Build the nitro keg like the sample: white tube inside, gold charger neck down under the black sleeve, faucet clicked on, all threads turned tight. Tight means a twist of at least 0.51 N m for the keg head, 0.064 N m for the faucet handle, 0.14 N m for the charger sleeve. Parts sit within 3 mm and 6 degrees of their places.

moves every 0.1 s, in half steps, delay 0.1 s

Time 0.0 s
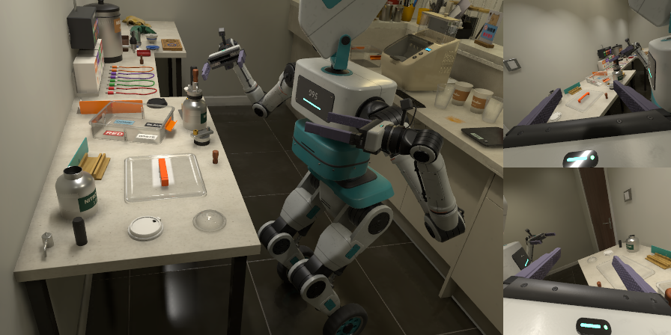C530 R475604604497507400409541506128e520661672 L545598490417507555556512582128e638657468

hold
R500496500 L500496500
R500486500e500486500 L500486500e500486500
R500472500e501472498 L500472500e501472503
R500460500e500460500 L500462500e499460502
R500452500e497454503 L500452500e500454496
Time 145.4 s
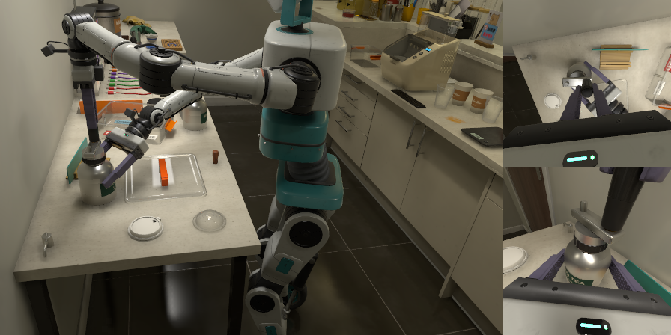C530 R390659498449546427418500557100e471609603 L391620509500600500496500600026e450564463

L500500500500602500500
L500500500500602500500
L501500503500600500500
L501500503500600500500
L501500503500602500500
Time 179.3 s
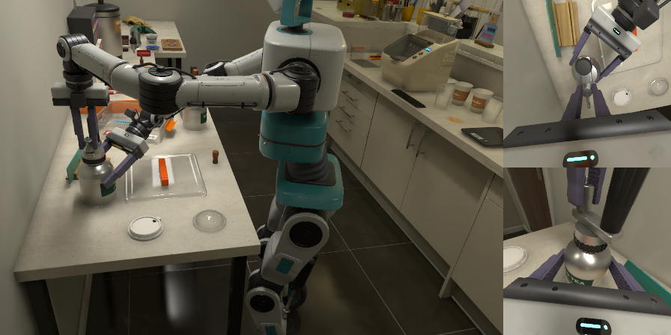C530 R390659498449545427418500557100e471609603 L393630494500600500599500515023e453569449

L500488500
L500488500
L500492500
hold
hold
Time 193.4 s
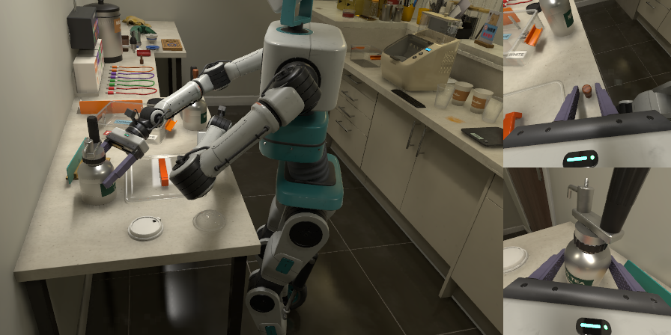C530 R390659498449545427418500557100e472609603 L474669566491572569599500512036e470618445

hold
hold
hold
L500492500500500500496
L500480500
L490464489500494500500e488480492
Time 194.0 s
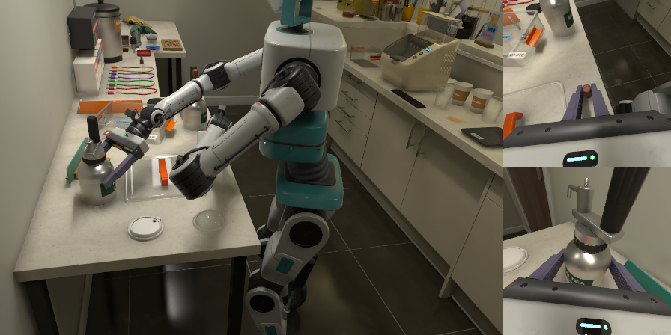C530 R390659498449545427418500557100e472609603 L474667566491572569599500512020e469617445

L474450471500486500500
L458444453500476500500
L446446439500468500500
L439448431500464500500
L435448429500462500500
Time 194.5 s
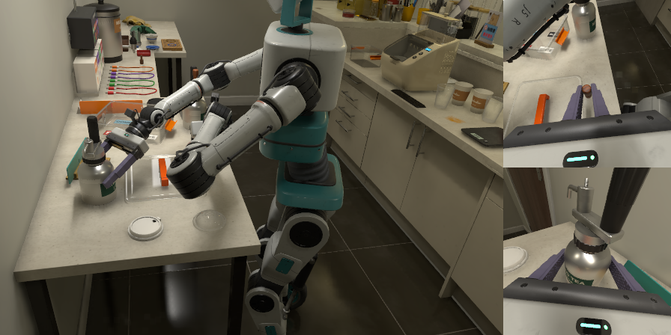C530 R390659498449545427418500557100e471609603 L462652552476572565593500536020e471610434

L436446428500462500500e513464456
L438446428500462500500e510460458
L438448428499464502500
L439450427497464501500
L437448426498462499500
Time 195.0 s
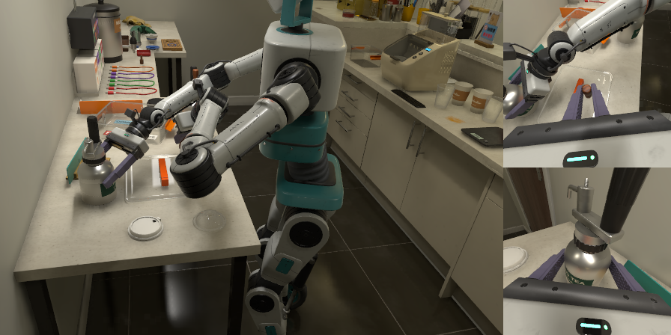C530 R390659498449545427418500557100e471609603 L445638532454572552575500566020e475600422

L437446426500462500500
L439448425500462500500
L439448425500462500500
L439448425499462502500e504464486
L439448425499464502500e503460488
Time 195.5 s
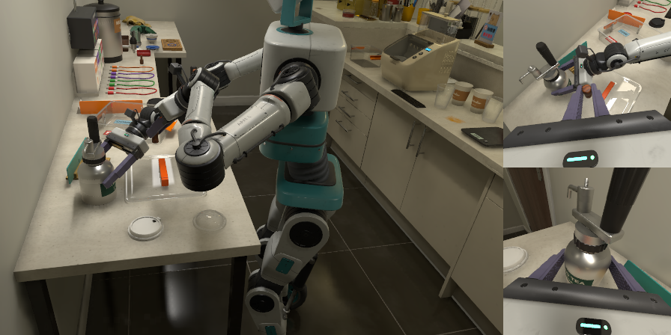C530 R390659498449545427418500557100e472609603 L428623511439572533547499588020e478591416

L441448426500464500500
L443448426500464500500
L451456434498468499500
L463468451498476499500
L476478470499484502500
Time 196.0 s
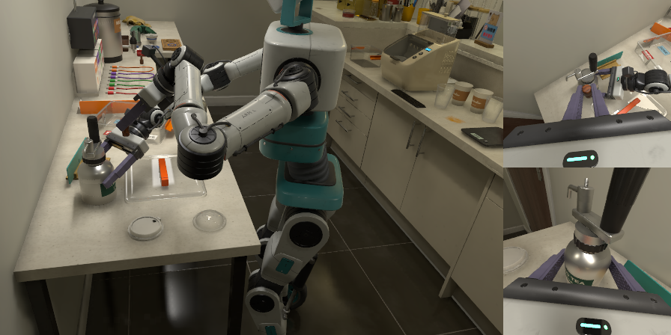C530 R390659498449545427418500557100e472609603 L415611493433573514519499598020e477584414

L488488484499492502500
L494494493499496502500
hold
hold
L500502500
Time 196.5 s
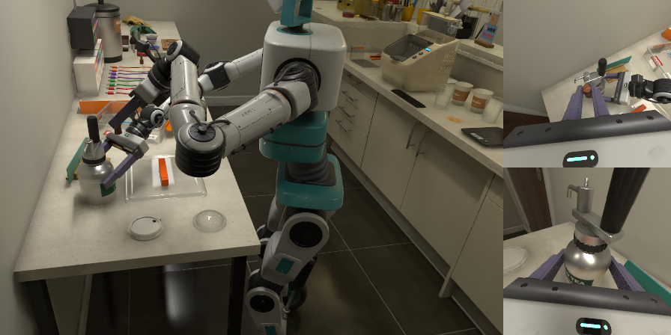C530 R390659498449545427418500557100e472609603 L413609491431572510515500599020e477584415

hold
hold
hold
L488502501
L474504504
L455508508
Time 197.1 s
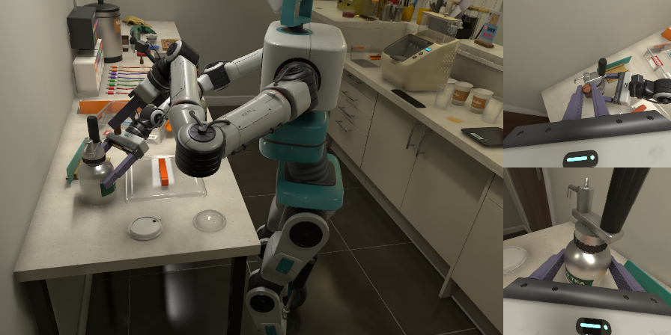C530 R390659498449545427418500557100e472609603 L411609491431572510515500599020e476584415

L438510512
L427510511
L427510511
L446514509
L464516506
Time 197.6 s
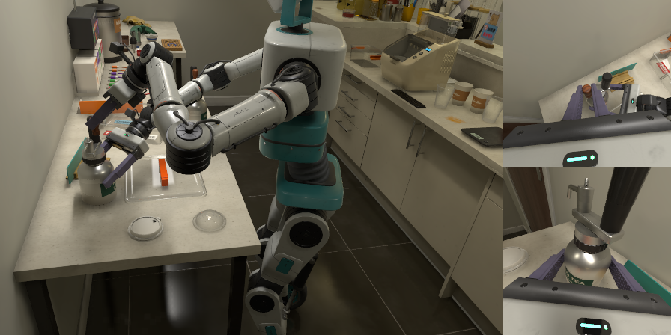C530 R390659498449545427418500557100e472609603 L394613494432572510515500599020e470587422

L483518503
L496516500
L500512500
L503510499
L500504500
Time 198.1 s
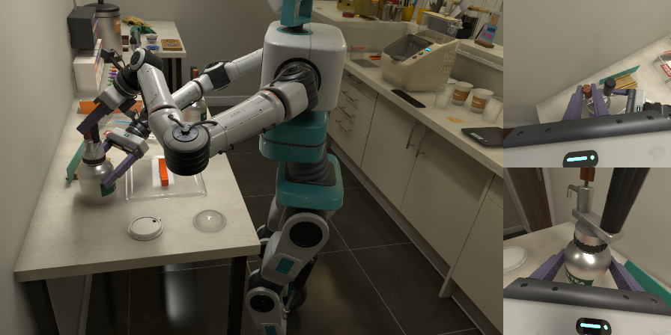C530 R390659498449545427418500557100e471609603 L391617495431572510515500599020e470589423

hold
hold
L500502500501508498500
L501502503501516498500
L501502503500526500500
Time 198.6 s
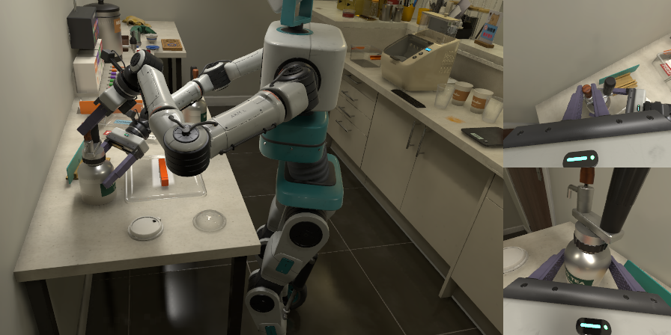C530 R390659498449545427418500557100e471609603 L391617494432572514519500598020e471588421

L501502503500534500500
L501502503500536500500e525486474
L501502503498536499500
L501502503498536499500
L501502503500536500500
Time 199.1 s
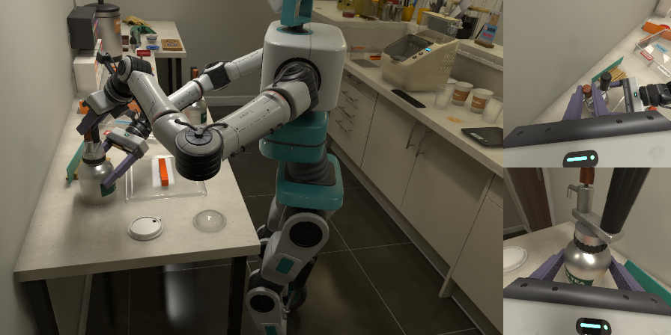C530 R390659498449545427418500557100e471609603 L391617495440572534549500587020e478586415

L501500503500536500500
L501500503499536502500
L502500501499528502500
L502498501499520502500
hold
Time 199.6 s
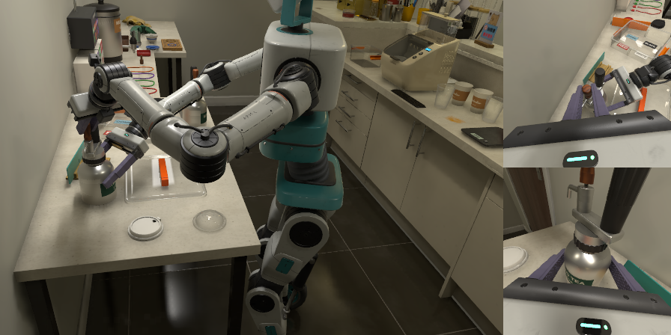C530 R390659498449545427418500557100e471609603 L391617496453572551573499568020e479586414

hold
hold
L500500500500502500519
hold
hold
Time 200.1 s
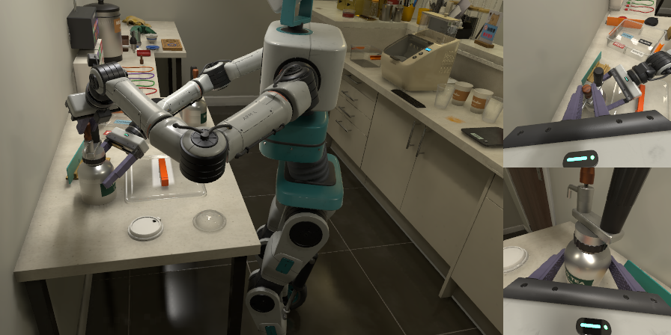C530 R390659498449545427418500557100e471609603 L392617496454572553575500566020e479586414

hold
hold
hold
L500500500497500497500
L500502500492500494500
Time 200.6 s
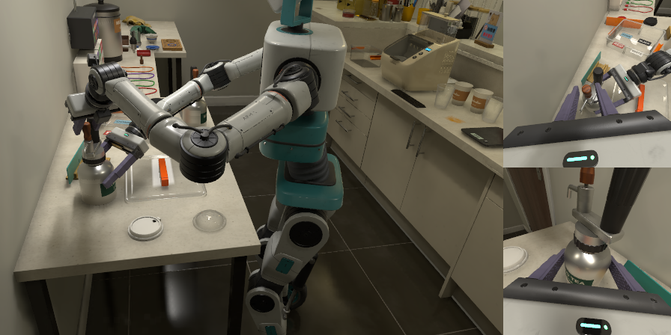C530 R390659498449545427418500557100e471609603 L392617496455572552575500566039e478586414

L500504500486500487500
L501504498480498482500
L501506498475500478500
L501506498473500477500
L503504497473500477500
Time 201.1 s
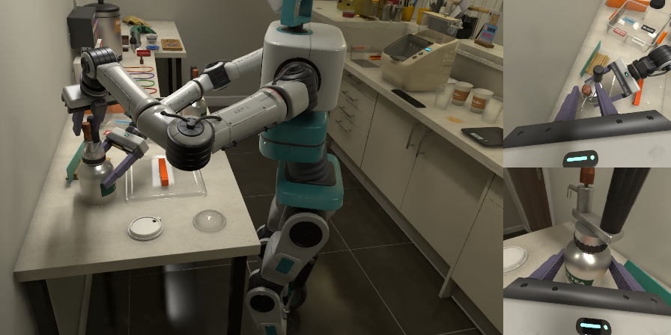C530 R390659498449545427418500557100e471609603 L392618495467586539575499566039e467582424

L503504497474500480500
L502504496474500480500
L502504496473500477500
L503502497473500477500
L503502497475500478500
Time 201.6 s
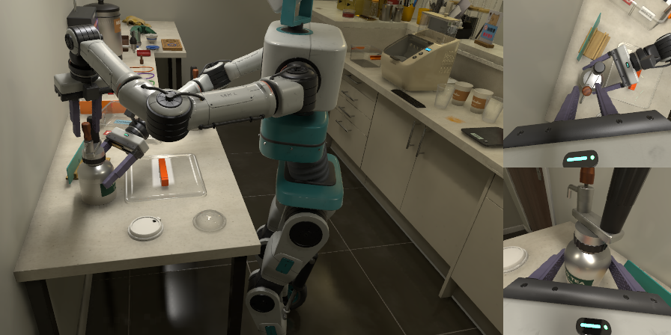C530 R390659498449545427418500557100e471609603 L392619495487598516575499566039e456574440

L502500496478500481500
L501500498482500487500
L502500501488486492500
L500500500497460497500
L500500500500434500500
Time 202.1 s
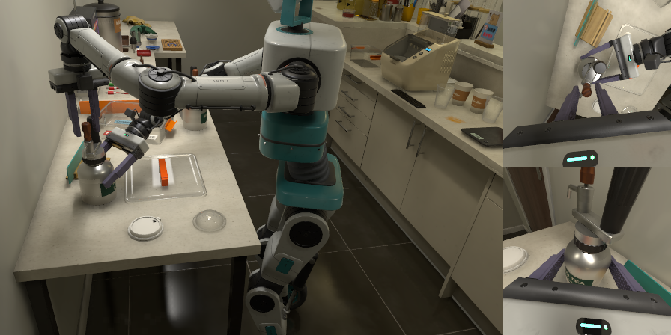C530 R390659498449545427418500557100e471609603 L393619494500600500570500572039e452570452

L499500497500416500500
L500500500500408500500
L500500500500404500500
L500500500500404500500
L500500500500404500500
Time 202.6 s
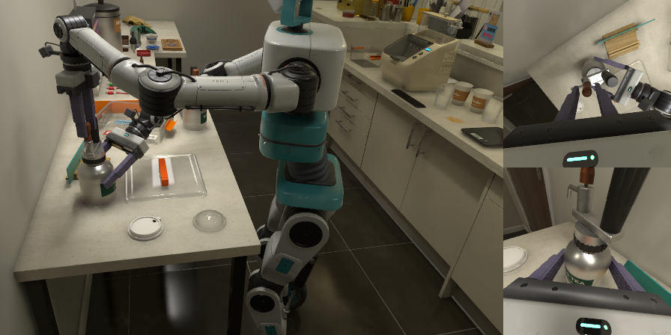C530 R390659498449545427418500557100e471609603 L393619494500600500495500600039e452571452

L500500500500404500500
L500500500500404500500
L500500500498402499500e503490499
L500500500498402499500
L500500500500404500500
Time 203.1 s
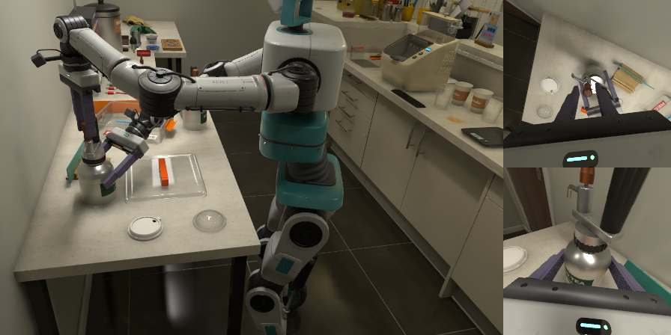C530 R390659498449545427418500557100e471609603 L393619494500600500418500557039e452570452

L500500500500404500500
L500500500500404500500
L500500500500404500500
L500500500500410500500
L500500500500424500500
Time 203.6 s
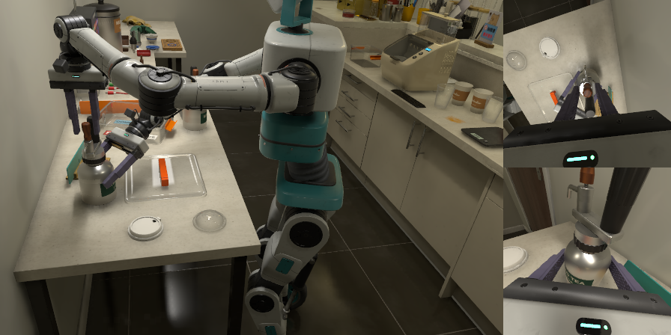C530 R390659498449545427418500557100e471609603 L393619494500600500404500470039e452571452

L502500501500448500500
hold
L500500500500496500500
hold
L500500500500500500478
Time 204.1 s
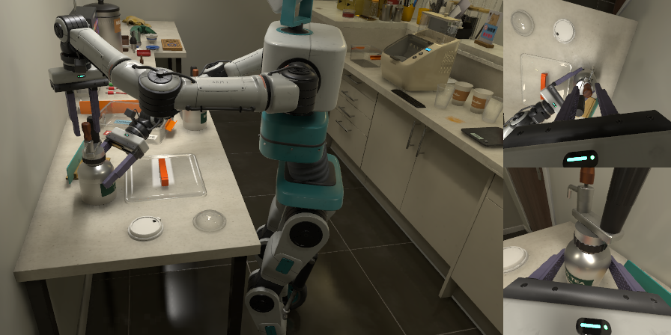C530 R390659498449545427418500557100e471609603 L393619494500600500418500443039e452571452

hold
hold
hold
hold
hold
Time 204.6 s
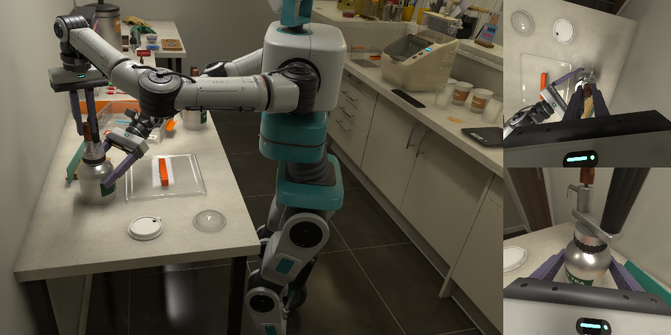C530 R390659498449545427418500557100e471609603 L393619494500600500418500442020e452571452

L500500500500516500496
L500500500500542500500
L502500501500570500500
L502500501500592500500
L500500500500602500500
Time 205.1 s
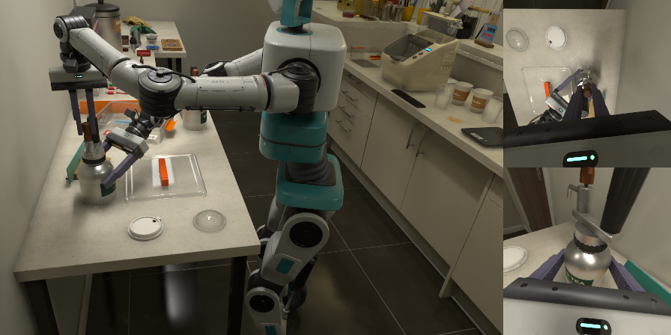C530 R390659498449545427418500557100e471609603 L393619494500600500402500478020e452571451

L500500500500604500500
L502500501500604500500
L502500501500606500500
L502500501500606500500
L500500500500606500500
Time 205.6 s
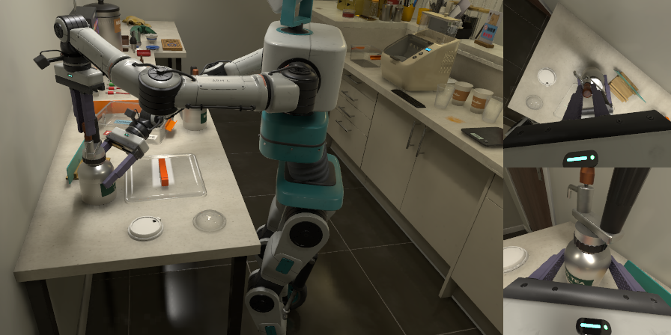C530 R390659498449545427418500557100e471609603 L393619494500600500428500569020e452570451

L500502500501606498500
L502502501501606498500
L502500501500606500500
L502500501500606500500
L500502500500604500500
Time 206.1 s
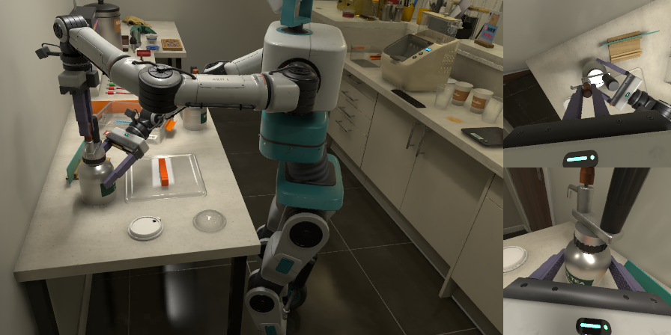C530 R390659498449545427418500557100e471609603 L393619494500600500519500598020e452569451

L500502500500604500500
L503502499500606500500
L503502499501606498500
L500502500501606498500
L500502500500606500500
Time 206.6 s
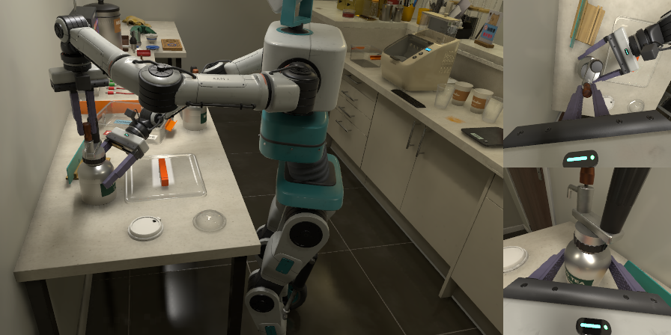C530 R390659498449545427418500557100e471609603 L393619494500600500593500537020e452568451

L501502498500606500500
L501502498500606500500
L501502498500604500500
L500502500498604499500
L500502500498606499500
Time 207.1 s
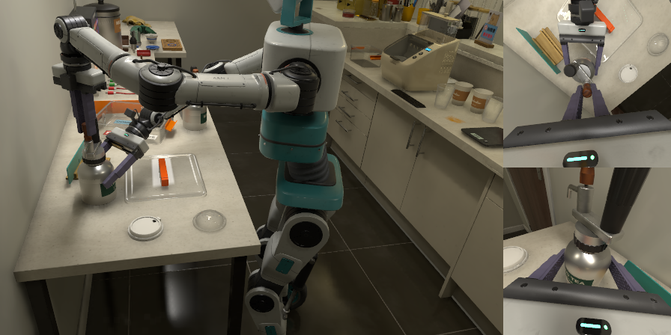C530 R390659498449546427418500557100e471609603 L393619494500600500582500443020e452568451

L500502500500606500500
L501502498500606500500
L500502500500606500500
L500502500500596500500
L500502500500582500500
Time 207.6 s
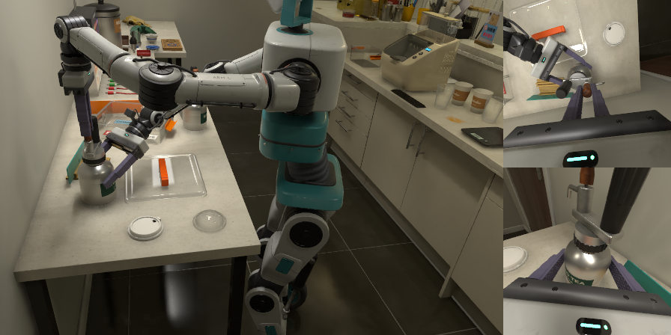C530 R390659498449545427418500557100e471609603 L393619494500600500497500400020e452568451

L500502500500558500500
L500502500500526500500
hold
hold
L500502500500500500512
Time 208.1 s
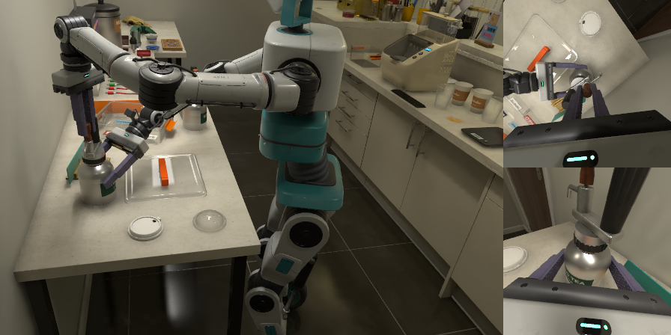C530 R390659498449545427418500557100e471609603 L393619494500600500463500407020e452567451

hold
hold
hold
L500500500
hold
L500498500500494500500
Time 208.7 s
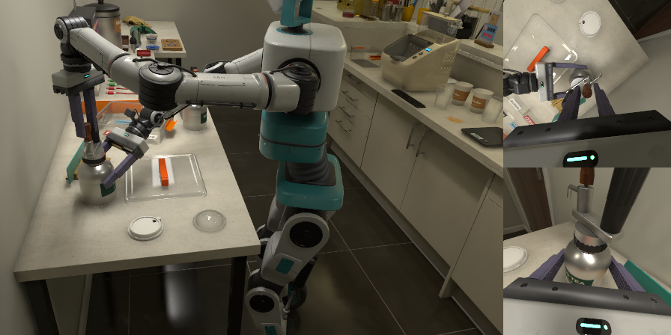C530 R390659498449545427418500557100e471609603 L393619494500600500463500407032e452568450

L500498500500472500500
L499500502500444500500
L499500502500420500500
L500500500500404500500
L501500498500398500500
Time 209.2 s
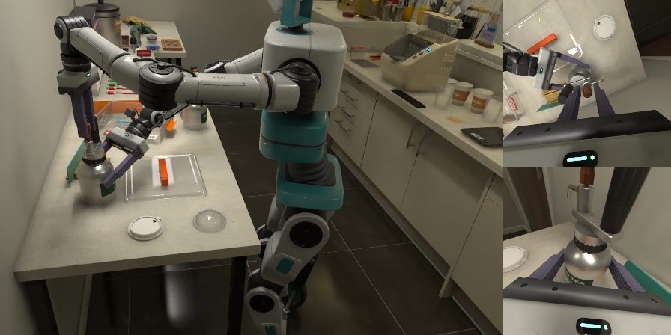C530 R390659498449545427418500557100e471609603 L393619494500600500510500401032e452568451

L500500500500396500500
L500500500500396500500
L500500500500398500500
L500500500500398500500
L500500500500396500500
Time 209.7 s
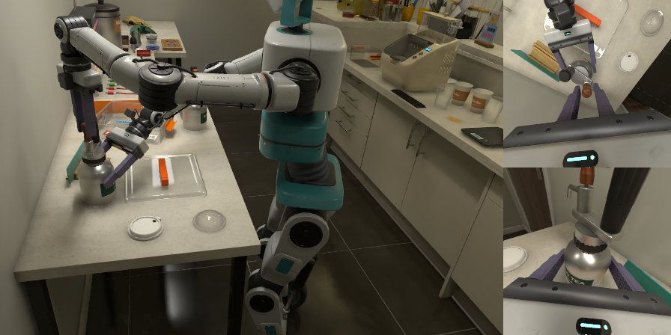C530 R390659498449545427418500557100e471609603 L393619494500600500588500452032e452568451

L500500500500396500500
L500500500500396500500
L500500500500398500500
L500500500500398500500
L500500500500396500500
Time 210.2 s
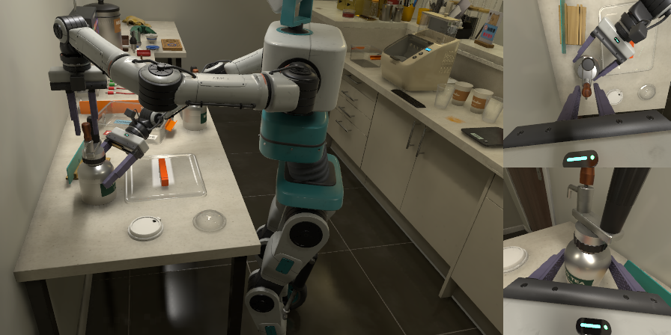C530 R390659498449545427418500557100e471609603 L393619494501600500589500546032e452568451

L500500500499396502500
L500500500499396502500
L500500500500396500500
L500500500500398500500
L499500502500398500500
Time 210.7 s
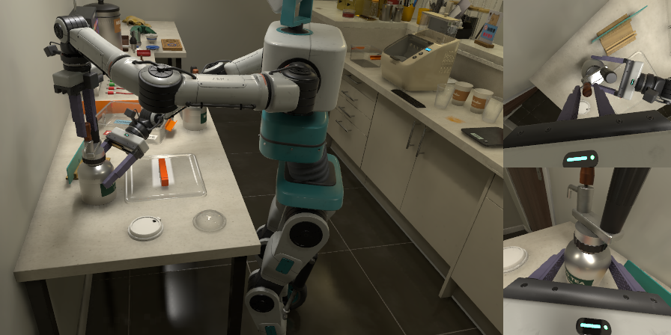C530 R390659498449545427418500557100e471609603 L393619494500600500511500599032e452569451

L500500500500396500500
L500500500500396500500
L500500500500398500500
L500500500500398500500
L500500500500396500500
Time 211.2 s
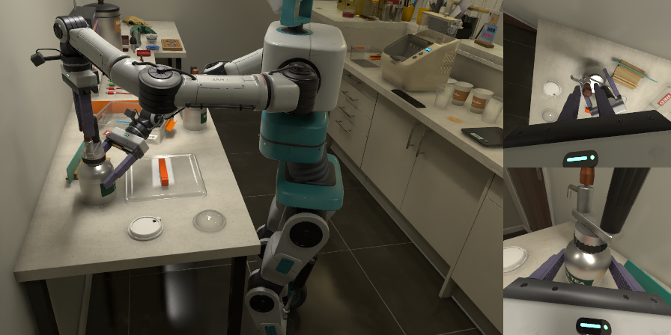C530 R390659498449545427418500557100e471609603 L393619494500600500424500565032e452570451

L501500498500398500500
L501500498500412500500
L500500500500430500500
L501500503500460500500
hold
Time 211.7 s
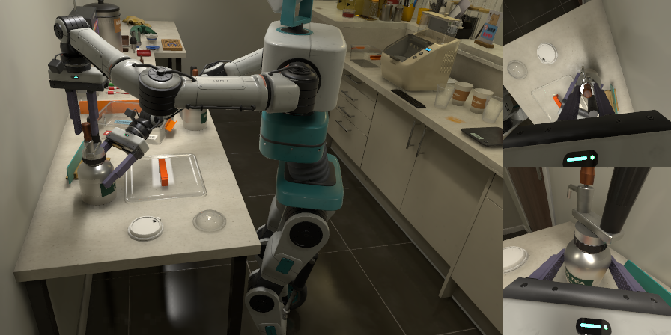C530 R390659498449545427418500557100e471609603 L393619494500600500400500491032e452570451

L500500500
L500500500500500500485
L500500500
hold
hold
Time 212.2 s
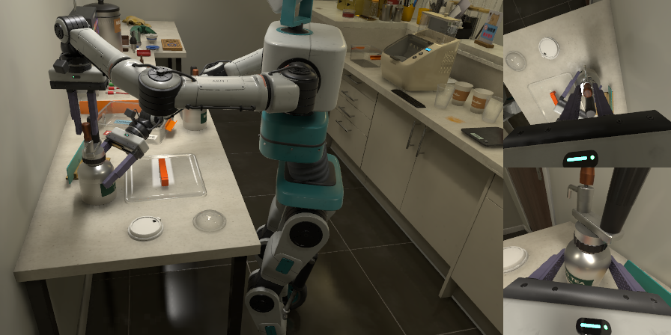C530 R390659498449545427418500557100e471609603 L393619494499600500401500489021e452570451

L500500500499506497500
L501500498499528497496
L503500499500556500500
L503500499500580500500
L500500500500594500500
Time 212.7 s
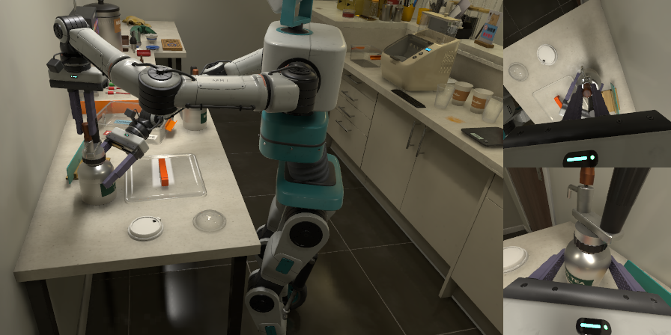C530 R390659498449545427418500557100e471609603 L393619494500600500402500518020e452570451

L500500500500600500500
L500500500500602500500
L502500501500602500500
L500500500501602498500
L500500500501604498500
